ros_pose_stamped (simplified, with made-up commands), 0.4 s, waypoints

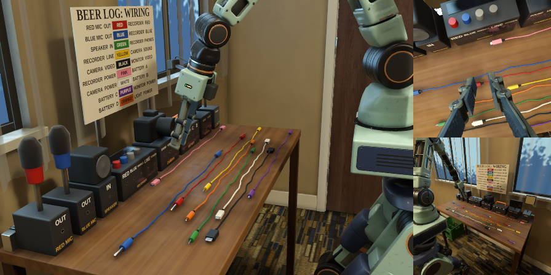R 511 180 167, 34 1 -94, 0 -100 -1, 25. Base. Camera 87 1077 480, 35 -89 -30, -93 -35 -3
pose: {position: {x: 0.5110, y: 0.1801, z: 0.1666}, orientation: {x: -0.985, y: 0.002, z: -0.173, w: 0.005}}
gripper: {position: 0.0249}
base: {forward: 0.0000, left: 0.0000, turn_left: 0.000}

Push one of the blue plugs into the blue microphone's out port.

pose: {position: {x: 0.5105, y: 0.1801, z: 0.0841}, orientation: {x: -0.985, y: 0.002, z: -0.173, w: 0.005}}
